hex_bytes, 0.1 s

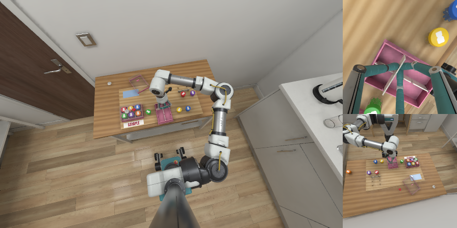R -48 831 380, 11 99 3, 24 0 -97, 0, tips 0 -8 198, 4 3 199, -4 3 199. Base. Camera 896, 0 93 36, 100 0 0

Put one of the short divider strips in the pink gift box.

8077FE7F57F37B6807F4C800800800800800800800800800800800800
